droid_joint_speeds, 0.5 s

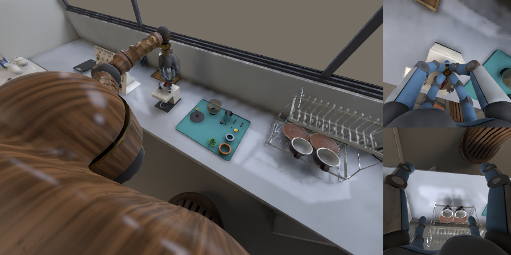R joints 102 97 -63 135 115 -104 -15, 365 -469 1303, 0 0 -100, 61 79 0, 195, tips 0 -110 179, 109 0 179, 0 109 179, -109 0 179. L joints 67 80 -79 70 77 -96 163, 703 669 1077, 0 0 -100, 95 -31 0, 19, tips 0 19 178, 19 0 178, 0 -19 179, -19 0 179. Torso joints 423. Base. Camera 94 42 1656, 47 33 -82, 57 -82 0

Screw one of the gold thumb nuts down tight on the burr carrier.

[0.00, 0.00, 0.00, 0.00, 0.00, 0.00, 0.00, 0.00, 0.000, 0.000, 0.000, 0.000, 0.000, 0.000, 0.000, 0.000, 0.000, 0.000, 0.000, 0.000, 0.00, -0.01, 0.00, 0.00, -0.01, 0.00, 0.00, 0.98, 0.000, 0.000, 0.000, 0.000, 0.000, 0.000, -0.002, 0.003, -0.003, 0.000, 0.000, 0.000, 0.000, 0.000, 0.000, 0.000]
